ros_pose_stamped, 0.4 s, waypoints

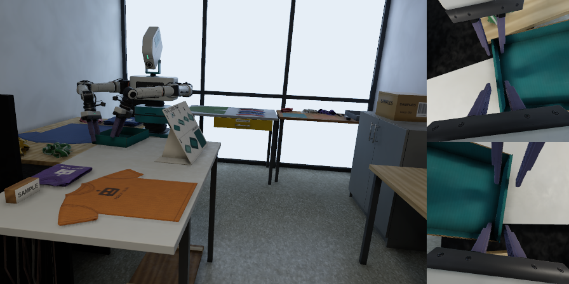R 615 -173 30, 17 24 -96, 98 -12 15, 36. L 630 -49 67, 12 -33 -94, -98 12 -17, 40. Base. Camera 2278 708 480, -96 -11 -24, -12 99 4
right_pose: {position: {x: 0.6148, y: -0.1734, z: 0.0296}, orientation: {x: -0.735, y: -0.662, z: -0.145, w: 0.032}}
right_gripper: {position: 0.0356}
left_pose: {position: {x: 0.6300, y: -0.0489, z: 0.0674}, orientation: {x: 0.640, y: -0.747, z: 0.167, w: 0.062}}
left_gripper: {position: 0.0397}
base: {forward: 0.0000, left: 0.0000, turn_left: 0.000}

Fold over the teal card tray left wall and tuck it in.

right_pose: {position: {x: 0.6150, y: -0.1730, z: 0.0295}, orientation: {x: -0.739, y: -0.658, z: -0.144, w: 0.032}}
left_pose: {position: {x: 0.6302, y: -0.0488, z: 0.0834}, orientation: {x: 0.639, y: -0.748, z: 0.169, w: 0.064}}
